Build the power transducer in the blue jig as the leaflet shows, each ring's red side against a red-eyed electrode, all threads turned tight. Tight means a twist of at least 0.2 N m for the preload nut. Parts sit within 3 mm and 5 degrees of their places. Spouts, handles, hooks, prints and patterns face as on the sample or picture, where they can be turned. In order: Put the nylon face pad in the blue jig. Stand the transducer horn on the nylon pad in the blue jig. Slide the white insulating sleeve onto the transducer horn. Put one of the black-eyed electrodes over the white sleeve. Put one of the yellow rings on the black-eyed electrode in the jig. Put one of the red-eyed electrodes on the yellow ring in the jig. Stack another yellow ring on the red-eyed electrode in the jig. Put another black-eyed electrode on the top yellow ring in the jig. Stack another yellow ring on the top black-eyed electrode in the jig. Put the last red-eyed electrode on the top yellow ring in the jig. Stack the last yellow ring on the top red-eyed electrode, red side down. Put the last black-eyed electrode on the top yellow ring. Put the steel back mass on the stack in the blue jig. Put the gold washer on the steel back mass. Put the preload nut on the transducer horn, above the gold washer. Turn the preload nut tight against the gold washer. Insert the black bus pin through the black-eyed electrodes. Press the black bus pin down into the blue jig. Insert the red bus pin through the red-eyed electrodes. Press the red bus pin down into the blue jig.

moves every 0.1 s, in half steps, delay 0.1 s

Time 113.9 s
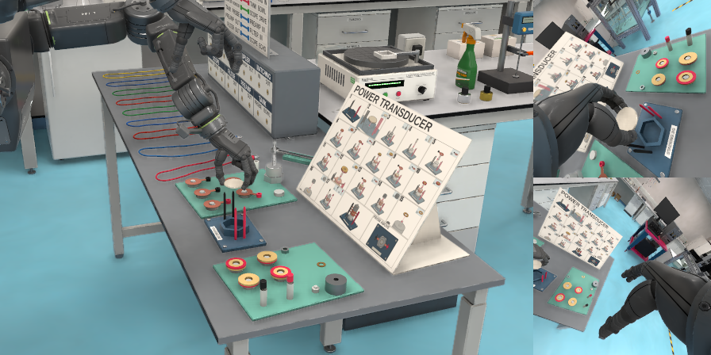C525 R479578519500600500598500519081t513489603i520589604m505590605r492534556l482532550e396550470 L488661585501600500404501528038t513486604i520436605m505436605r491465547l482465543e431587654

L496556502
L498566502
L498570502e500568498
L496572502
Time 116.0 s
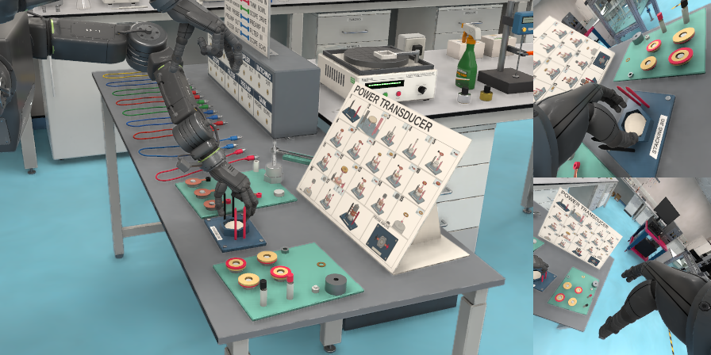C525 R479578519500600500598500519081t513489603i520589604m505590605r492534556l482532550e396550470 L488678585501600499404502528048t513491604i520431605m505430606r491465547l481465543e431603653

L516382564492488500500r500501505l501503504e480430563
L529402603486482500500l501502505e468442583
L538434635482478499500r500500502e459468593
L546462655478474499500r500500502e453488595
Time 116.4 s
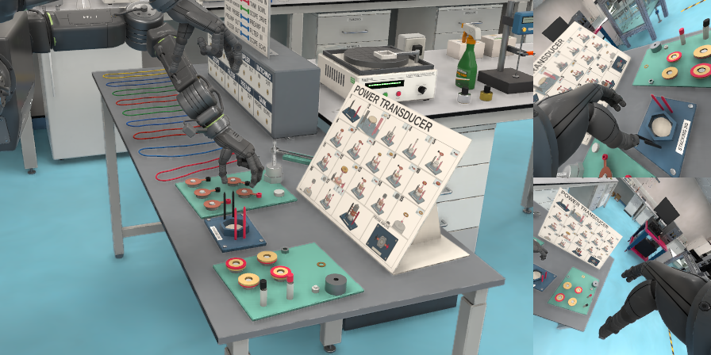C525 R479578519500600500598500519081t513489603i520589604m505590605r492534556l482532550e396550470 L491662595502600494402503522052t513493604i520429605m505428605r491466553l482468548e429593661

L549482667476472501500l500500501e449502591
L549492671476470501500r500500502l500500501e450508581
L549498673476470501500
L549498671478470501500r500500501
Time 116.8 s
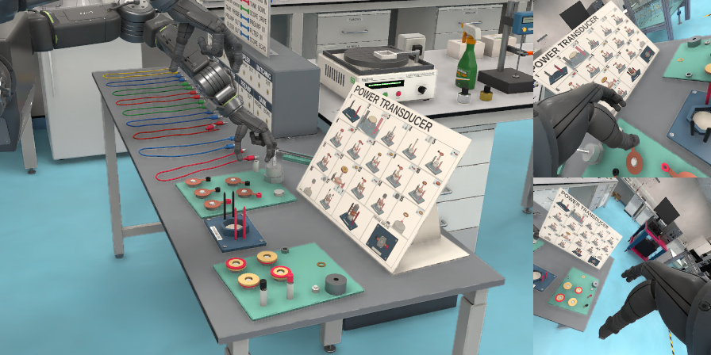C525 R479578519500600500598500519081t513489603i520589604m505590605r492534556l482532550e396551470 L500659623503598481400504505052t513493604i520429605m505428605r491466555l482468550e420592679

L549498669478472503500
L546500657478474503500
L540500639480478503500
L529500603486482502500
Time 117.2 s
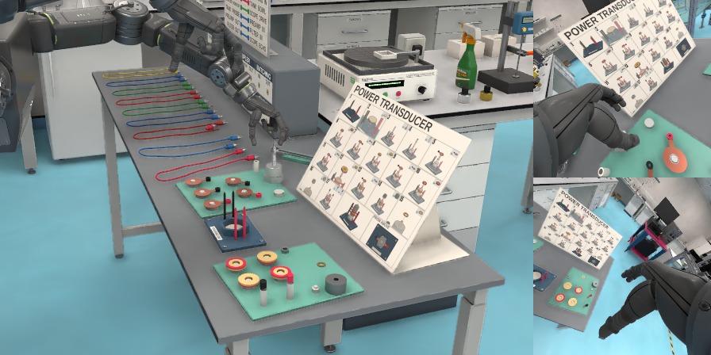C525 R479578519500600500598500519081t513489603i520589604m505590605r492534556l482532550e396551470 L507659645504596471400502492052t513493604i520429605m505428605r492466555l482467550e416595684

L516498566
L507498534496494500500
hold
hold
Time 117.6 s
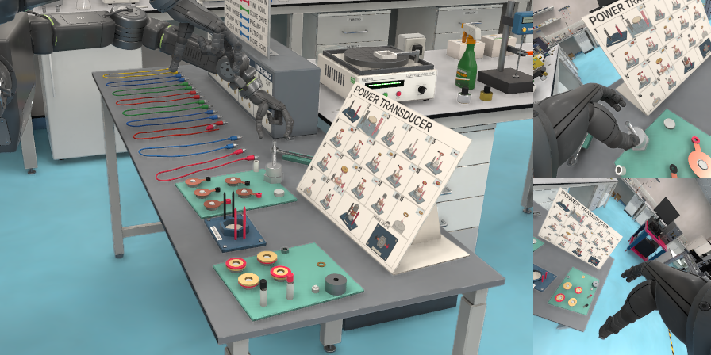C525 R479578519500600500598500519081t513489603i520589604m505590605r492534556l482532550e396551470 L510659656505594466401500486052t513493604i520429605m505428605r492466555l482467550e414599686

hold
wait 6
L498504500500502500500
L498510500
L498524500e508512490
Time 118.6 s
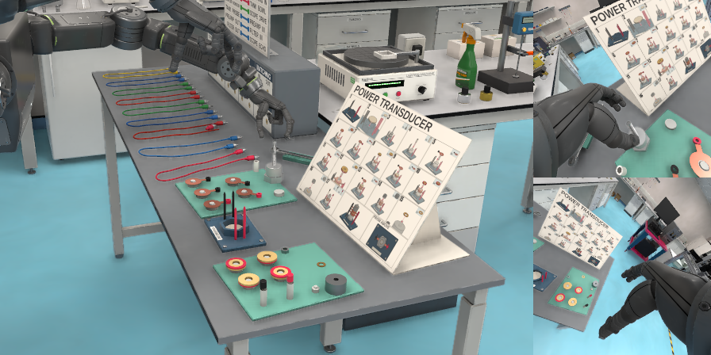C525 R479578519500600500598500519081t513489603i520589604m505590605r492534556l482532550e396551470 L510659656505594466401500486052t513493604i520429605m505428605r492466555l482467550e414599686

L498538500e512514486
L498554500e510526484
L498564500
L498570500
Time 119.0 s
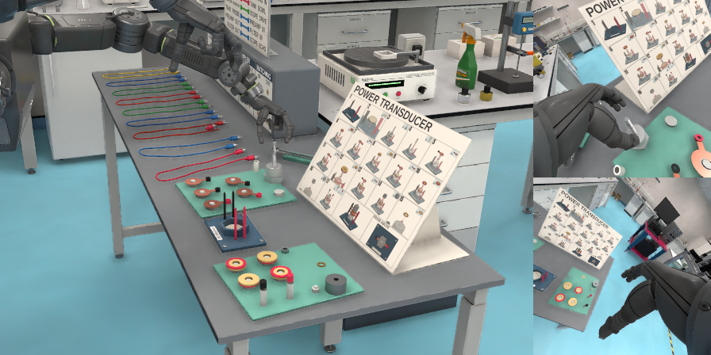C525 R479578519500600500598500519081t513489603i520589604m505590605r492534556l482532550e396550470 L511664656505594466401500487052t513493604i520429605m505428605r492466555l482467550e415601684

L498570500
L496568500
L496562500502500500500
L496546500
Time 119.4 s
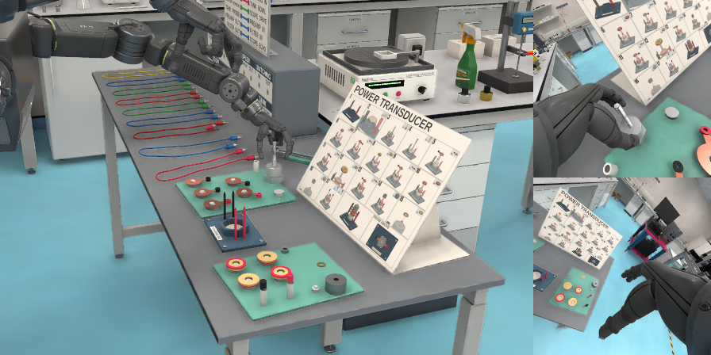C525 R479578519500600500598500519081t513489603i520589604m505590605r492534556l482532550e396550470 L511675656505594466401500487052t513493604i520429605m505428605r492466555l482467550e416608682

L496530500
L498516500
hold
hold
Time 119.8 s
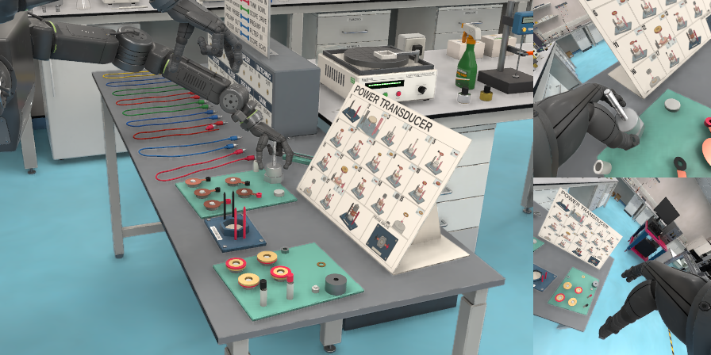C525 R479578519500600500598500519081t513489603i520589604m505590605r492534556l482532550e396550470 L511681656504594466401500487052t513493604i520429605m505428605r492466555l482467550e417612679

hold
hold
Lt500494500i500506500m500506500
Lt500489500i500510500m500511500
Lt500492500i500504500m500504499
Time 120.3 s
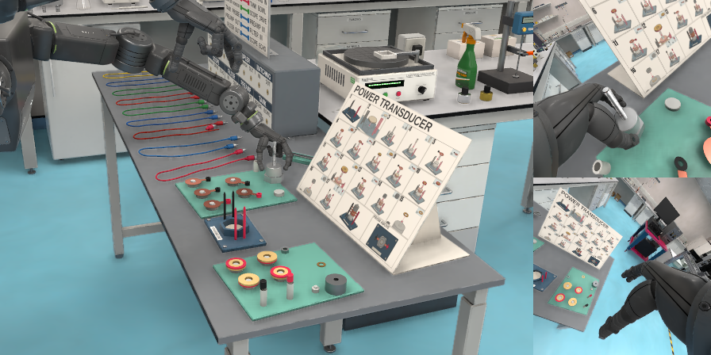C525 R479578519500600500598500519081t513489603i520589604m505590605r492534556l482532550e396550470 L511682656504594466401500487047t513491604i520432605m505431606r492466555l482467550e417612679

Lt500499500i500501500m500501500
Lt500499500i500501500m500502500
Lt501488498i499508499m500508499r500500499l500500499
Lt502476494i499513497m500513496r500500497l501500498
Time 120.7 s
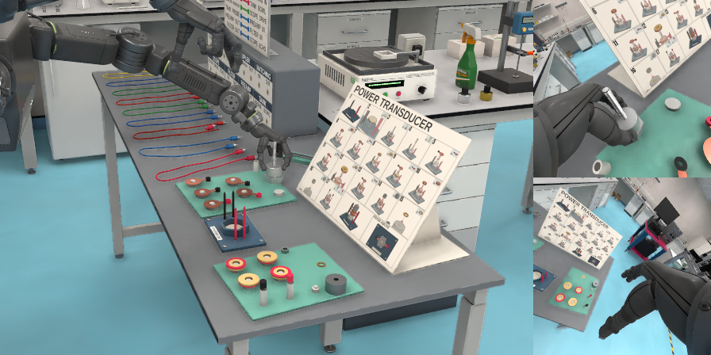C525 R479578519500600500598500519081t513489603i520589604m505590605r492534556l482532550e396550470 L511682656504594466401500487038t513486604i520436605m505435606r492466555l482467550e417612679

Lt502471491i499515497m500515495
L496492500l501499498
L496480500t502471491i498515497m499515495r500500498l501500498
L496454496t502472491r500500498
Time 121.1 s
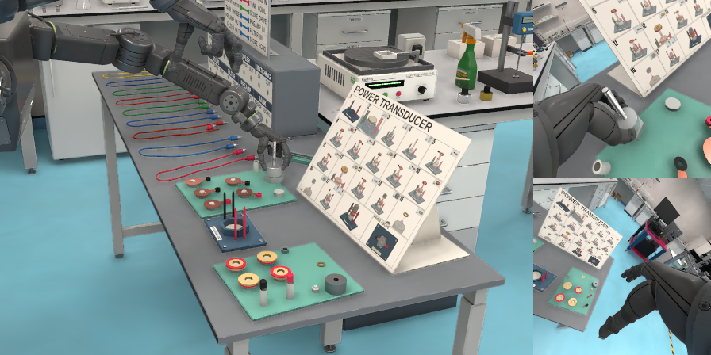C525 R479578519500600500598500519081t513489603i520589604m505590605r492534556l482532550e396550470 L511681656504594466401500487033t513484604i520438605m506437605r492466552l483467547e417612679

L494420490500502500500t502475493i498513497m499513496r500500498l500500498e495448520
L487390468498506500500t502480495i499510498m500511497r500500498l500500498e491428526
L476370437500512500500t501484497i500508498m501509498r500500498e489416526
L465370401500518500500t501488498i500506499m501507499r500499498l500499498e496416516
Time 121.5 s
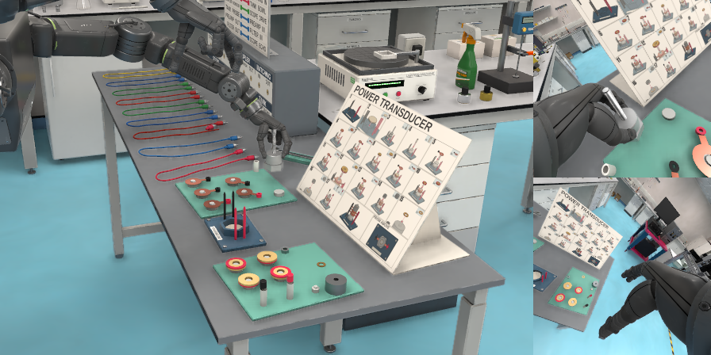C525 R479578519500600500598500519081t513489603i520589604m505590605r492534556l482532550e396551470 L510667652504594466401500489034t513484604i520438605m505437605r492466550l482467545e416602683

L454384369500524500500t501490498i500505499m500506499r500499498e502424502
L448410346500526500500t501491499i499504500m500505499e512440486
L445444336498528500500t501490498i499504499r500499499l500499499e523460473
L443472332498530502500t501485497i499507499m500508498e531478461
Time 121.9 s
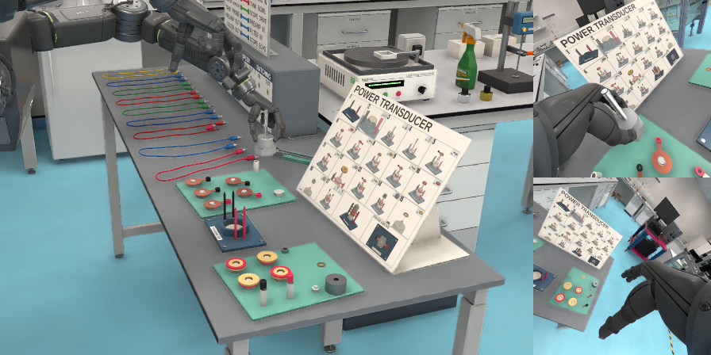C525 R479578519500600500598500519081t513489603i520589604m505590605r492534556l482532550e396550470 L504653634501594466400500499035t513485605i520438606m505437606r492465548l482466543e416593684

L443488330498530502500t501482496i499508498m500509497e537484449
L443496330498530500500t502479495i499510498m500511497r500499499
L443502332500530500500
L446514346500528500500
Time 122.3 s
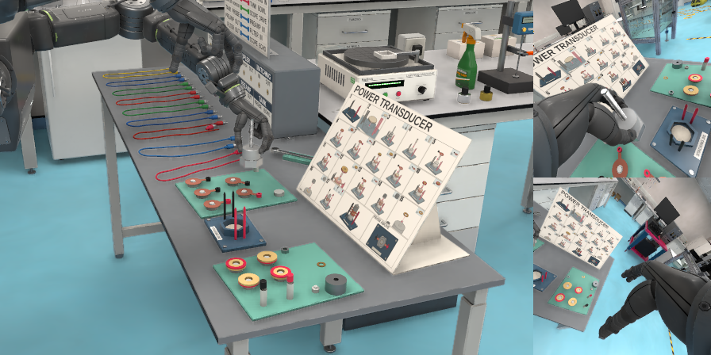C525 R479578519500600500598500519081t513489603i520589604m505590605r492534556l482532550e396551470 L495651605494594467401500517034t513485604i520438605m505437606r492464547l482465543e422590675

L452534369500524500500
L463556401498518500500e532534443
L476572437t501481496i499509498m500510497e521542457
L485570470498506500500t501482496i499508498
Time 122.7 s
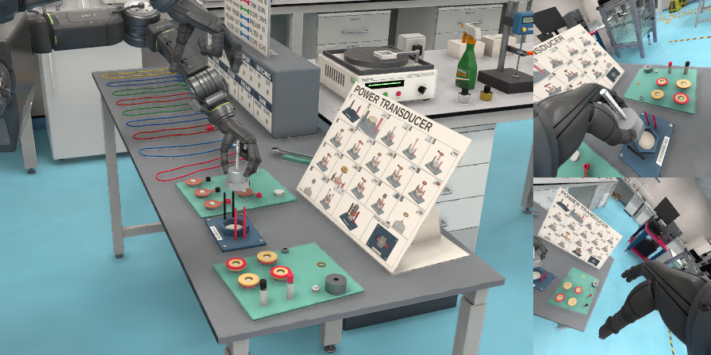C525 R479578519500600500598500519081t513489603i520589604m505590605r492534556l482532550e396551470 L489657588491594467404500527034t513485604i520438605m505437606r492464547l482465543e426592668

L492554488t501483496m500509497
L494534498t501484497i499507499
hold
Lt502482496
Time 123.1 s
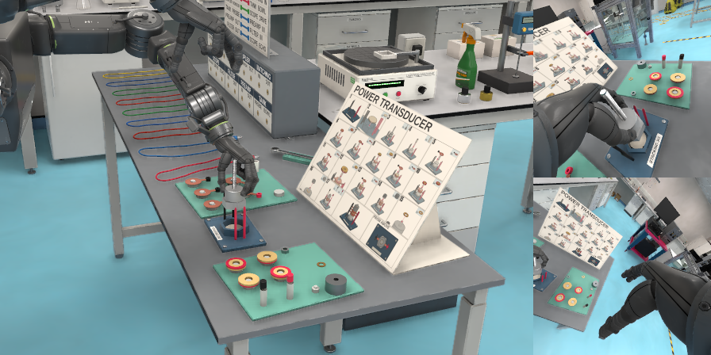C525 R479578519500600500598500519081t513489603i520589604m505590605r492534556l482532550e396550470 L488666585490594467404500529034t513485604i520438605m505437605r492464547l482465543e428598664

hold
hold
Lt501483496
hold
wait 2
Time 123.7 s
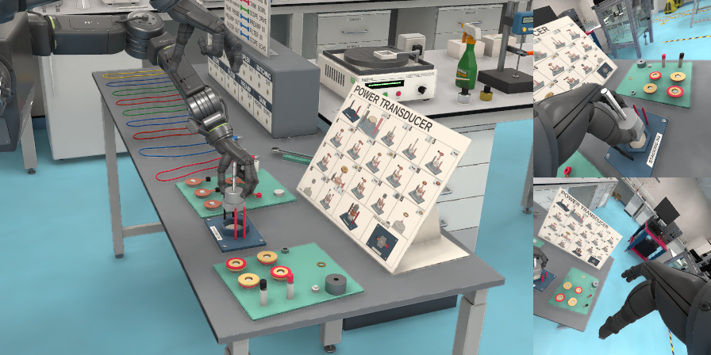C525 R479578519500600500598500519081t513489603i520589604m505590605r492534556l482532550e396550470 L488666585490594467404500529034t513485604i520438605m505437605r492464547l482465543e428599664

hold
L500498502502502502500
L502502502504502504500
L502514502
L500528502504502502500
L498544502
